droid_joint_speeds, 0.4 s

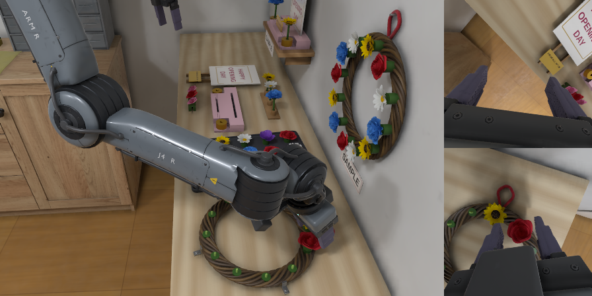R joints 4 15 44 71 -55 -58 1, 430 -536 77, 38 6 -92, 14 -99 0, 53. L joints 35 64 -54 94 -66 -20 -58, 445 405 176, 14 -7 -99, 27 -96 11, 94. Torso joints 616. Base. Camera 74 -872 644, 33 71 -62, 91 -41 0

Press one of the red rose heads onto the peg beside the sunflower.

[0.00, 0.00, 0.01, 0.02, -0.02, -0.01, 0.02, 0.89, 0.00, 0.00, 0.00, 0.00, 0.00, 0.00, 0.00, 0.00, 0.000, 0.000, 0.000, 0.000]
